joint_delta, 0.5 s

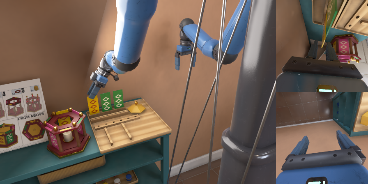R joints 6 21 88 0 -108 -6, 554 -264 1018, 0 0 -100, 0 100 0, 94. L joints -7 32 50 -35 -83 100, 622 274 946, 7 57 -82, -100 5 -5, 30. Torso joints 838. Base. Camera -410 458 1450, 82 -36 -44, -42 -91 -5

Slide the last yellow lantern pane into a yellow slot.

L500501496500502502470 B500500500
